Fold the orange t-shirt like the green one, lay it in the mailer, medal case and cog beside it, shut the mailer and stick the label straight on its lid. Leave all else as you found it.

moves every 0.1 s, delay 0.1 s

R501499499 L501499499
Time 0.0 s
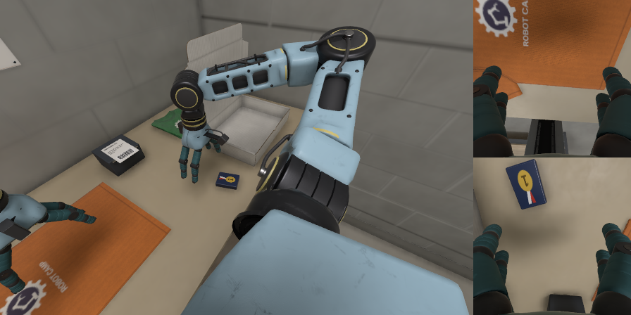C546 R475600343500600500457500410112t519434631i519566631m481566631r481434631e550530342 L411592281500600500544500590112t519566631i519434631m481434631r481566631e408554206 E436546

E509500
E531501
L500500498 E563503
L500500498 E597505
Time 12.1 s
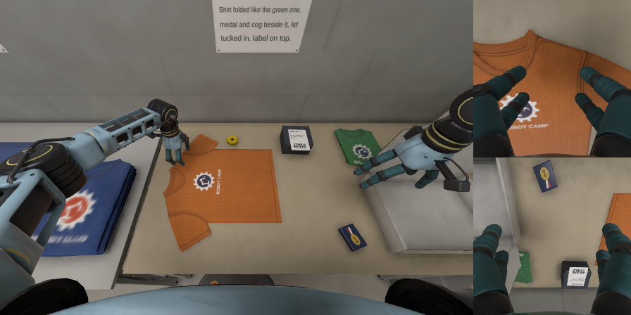C555 R593597303500600500400500500112t519434631i519566631m481566631r481434631e624527235 L443650359500600499508501600059t519539631i519463631m481463631r481538631e412574293 E500554

L497510501501493500500
L498506500r500502500
hold
Li500499500m500499500
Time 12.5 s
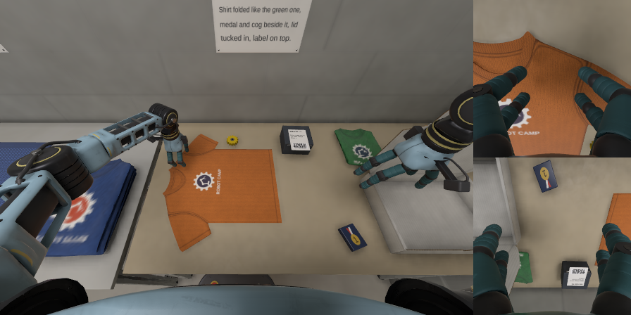C555 R593597303500600500400500500112t519434631i519566631m481566631r481434631e624527235 L443653360500600500501500600058t519538631i519463631m481463631r481538631e413575293 E500554

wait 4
L499499499
hold
hold
R500500499500501500500 L499499498
R501501502501504501500
R503505508502510503500e505516503
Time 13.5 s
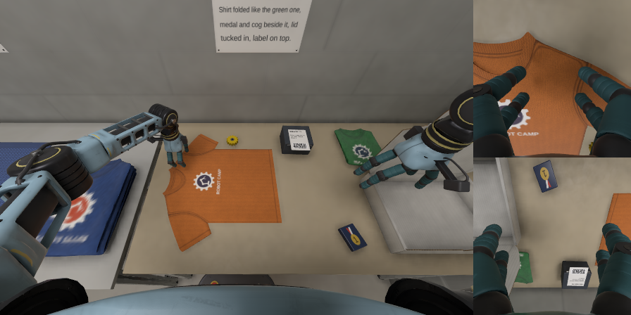C555 R593597304500600500400500501112t519434631i519566631m481566631r481434631e624527235 L443653360500600500500500600059t519538631i519462631m481462631r481538631e413575293 E500554

R505510515503517506500e508528504
R507517523503525509500e510542508
R507526531502533512500e509552515
R503536537500540514500
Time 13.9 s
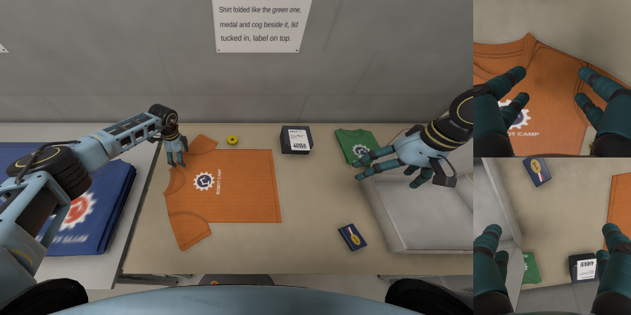C555 R595601310492600504403491523112t519434631i519566631m481566631r481434631e626537237 L443653360500600500500500600059t519538631i519462631m481462631r481538631e413575293 E500554

R496546543497544515500e501571531
R484555547494547515500e492576540
R469562551490547514500e482575550
R451566552487545511500e470570561
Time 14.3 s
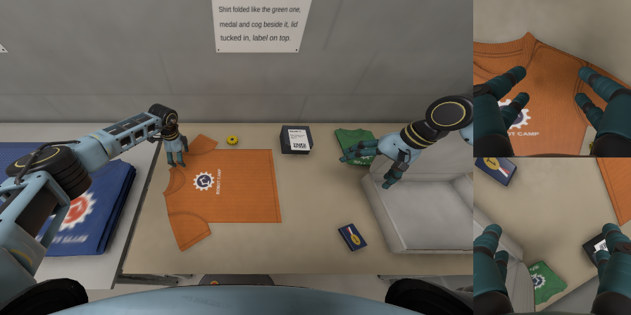C555 R592616324477597505428479566112t519434631i519566631m481566631r481434631e625559247 L442653360500600500500500600059t519538631i519462631m481462631r481538631e413575293 E500554

R435566552484542506500e458562568
R421561550484538501500e447551573
R412552546485534495500e438539573
R408541542488530491500e432526570
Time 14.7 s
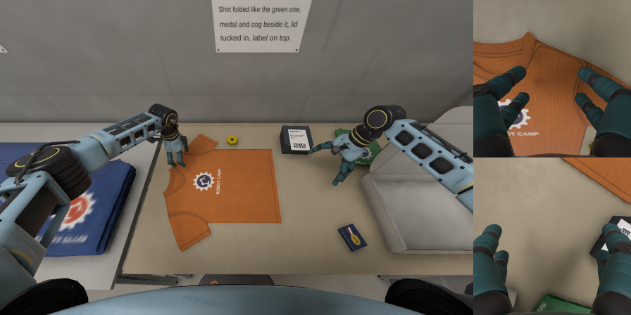C555 R571636340473596498463491592112t519434631i519566631m481566631r481434631e611577268 L442653360500600500500500600059t519538631i519462631m481462631r481538631e413575292 E500554

R410529537491526487500e428515564
R417518532496523484500e429505556
R427509527499519483500e433497547
R439502522503516483500e441492537
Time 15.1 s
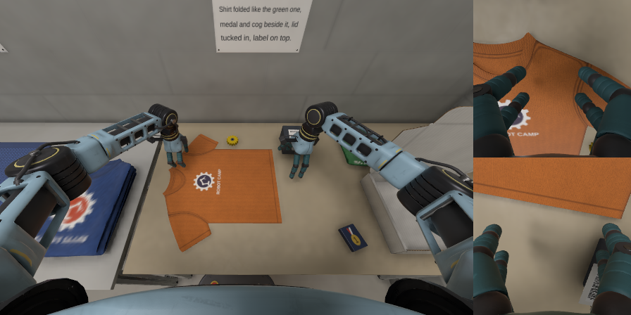C555 R546644350486599494487504599112t519434631i519566631m481566631r481434631e591580286 L443653360500600500500500600059t519538631i519462631m481462631r481538631e413575292 E500554

R452497518504513486500e450491528
R466495513505509489500e462491519
R479496508504506493500
R489497504
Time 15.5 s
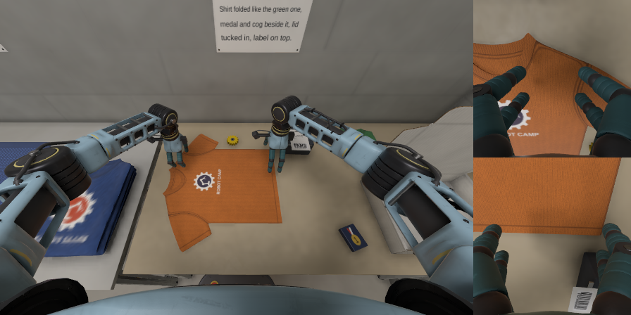C555 R534644356498600498499502600112t519434631i519566631m481566631r481434631e578578294 L443653360500600500500500600059t519538631i519462631m481462631r481538631e413575292 E500554

L501499499
hold
hold
hold
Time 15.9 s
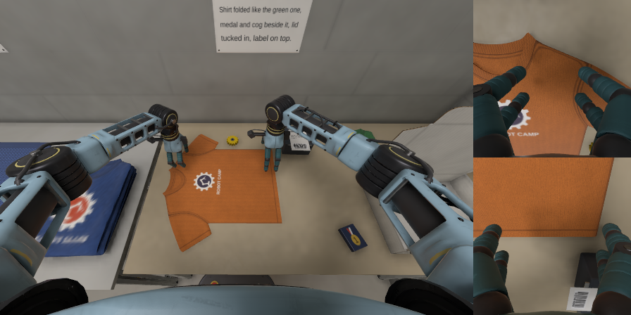C555 R532644356500600500501500600112t519434631i519566631m481566631r481434631e577578294 L443654360500600500500500600059t519538631i519462631m481462631r481538631e413575292 E500554

hold
hold
R501499497
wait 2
R501499498
hold
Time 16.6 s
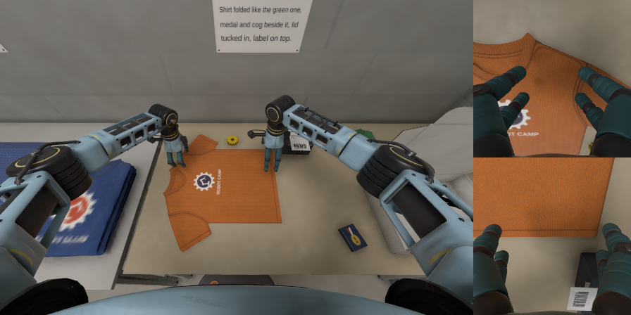C555 R533644356500600500501500600112t519434631i519566631m481566631r481434631e577578294 L443654360500600500500500600059t519538631i519462631m481462631r481538631e413575292 E500554

hold
R500502500t500504500i500497500m500497500r500503500
R500506501t500506502i500491503m500491503r500509503
R500512503t500504500i500496500m500496500r500504500
R500516504t500511499i500489499m500489499r500511499
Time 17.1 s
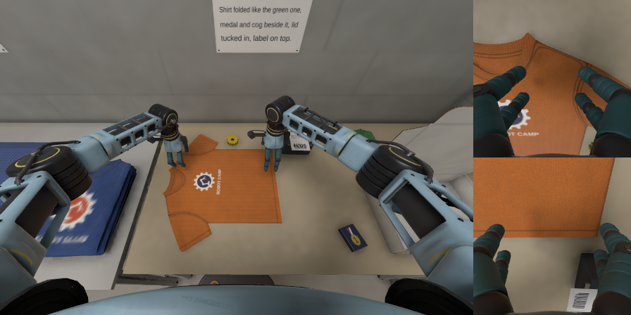C555 R533645356500600500501500600105t519439632i519560633m481560633r481440633e576578294 L443654360500600500500500600059t519538631i519462631m481462631r481538631e413575292 E500554

R500519506t500509499
R500519506t500510499i500491499m500491499r500509499
R500517505t500511500i500489500m500489500r500511500
R500514503t500512500i500488500m500488500r500512500
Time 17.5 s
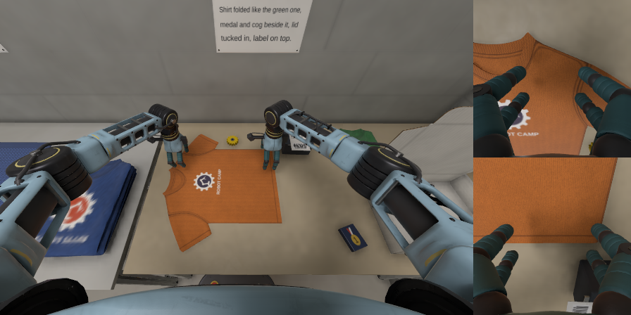C555 R533651359500600499501501600083t519451631i519550631m481550631r481450631e572580294 L443654360500600500500500600059t519538631i519462631m481462631r481538631e413575292 E500554

R500509501t500511500i500488500m500488500r500512500
Rt500505500i500496500m500496500r500504500
Rt500503500i500496500m500496500r500504500
Rt500505500i500492500m500492500r500508500
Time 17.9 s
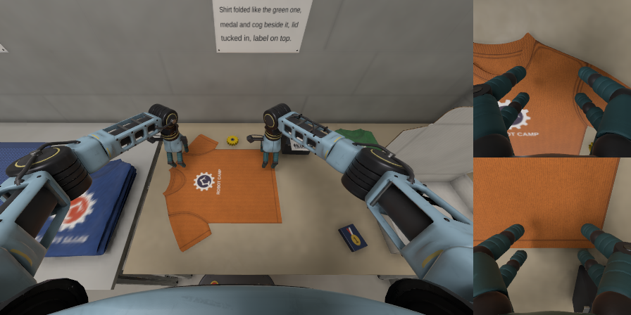C555 R532654359500600500501500600064t519461631i519541631m481541631r481459631e570580294 L443654360500600500500500600059t519538631i519462631m481462631r481538631e413575292 E500554

Rt500510499i500485499m500485499r500515499
Rt500503500i500497500m500497500r500503500
Rt500497500i500503500m500503500r500497500
R501502499 L501502498
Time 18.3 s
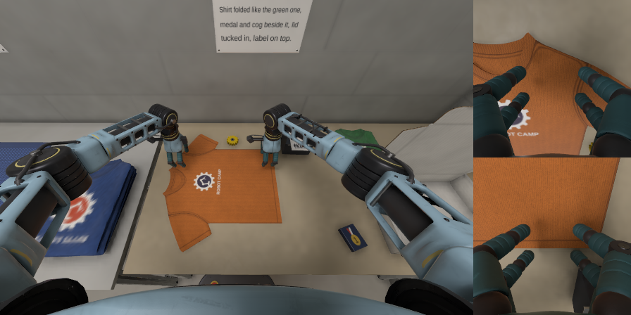C555 R532654359500600500501500600052t519466631i519534631m481534631r481466631e570580294 L443654360500600500500500600059t519538631i519462631m481462631r481538631e413575292 E500554

R501505499 L502505498
R500509499 L502509498
R500511499 L502511499
R500513499 L502513499
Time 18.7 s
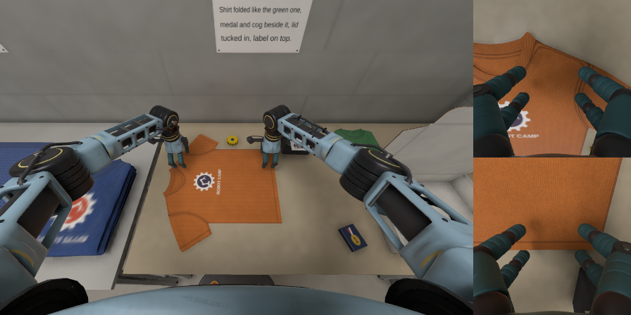C555 R532656359500600499501501600059t519462631i519538631m481538631r481462631e569581294 L443656360500600500500500600059t519538631i519462631m481462631r481538631e415576292 E500554

R501514498 L503514499
R501514498 L502514498500500500500
R500512498 L502512498
R500510498 L501509499
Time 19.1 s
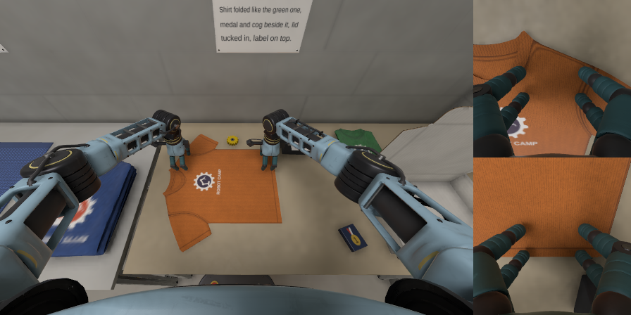C555 R532660359500600500501500600059t519462631i519538631m481538631r481462631e566582294 L444660360500600500500500600059t519538631i519462631m481462631r481538631e417578292 E500554

R500507498 L500507499
R500505498 L500505499
hold
R501502499
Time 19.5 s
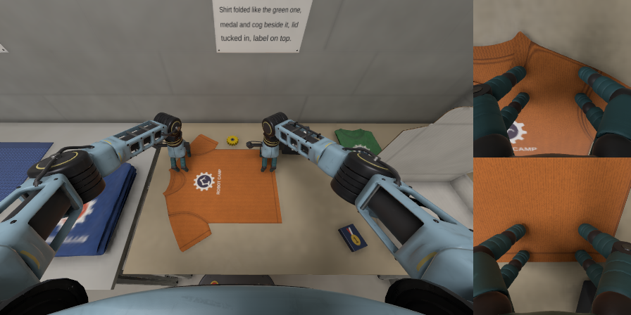C555 R532662359500600500501500600059t519462631i519538631m481538631r481462631e565583294 L444662360500600500500500600059t519538631i519462631m481462631r481538631e419579293 E500554

hold
L500501499
Li500499500m500499500
hold
hold
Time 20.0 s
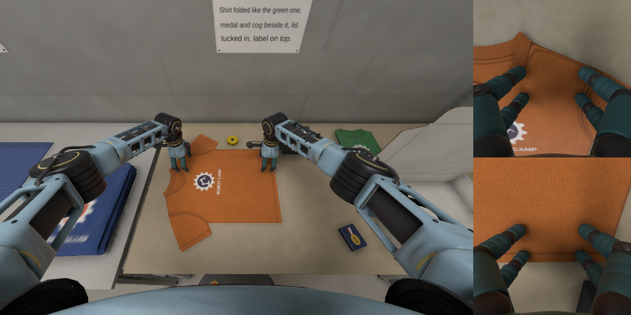C554 R532662360500600500501500600059t519462631i519538631m481538631r481462631e564583295 L444662360500600500500500600059t519538631i519462631m481462631r481538631e419579293 E500554

Rt500503500i500495500m500495500r500505500 Lt500497500i500504500m500504500r500495500
Rt500509499i500486498m500486498r500514498 Lt500491499i500513499m500513499r500487499
Rt500515498i500477496m500477496r500523496 Lt500486498i500521497m500521497r500479497
Rt500515497i500478495m500478495r500522495 Lt500487498i500521496m500520496r500480496
Rt500512498i500485497m500485497r500515497 Lt500489498i500515497m500515497
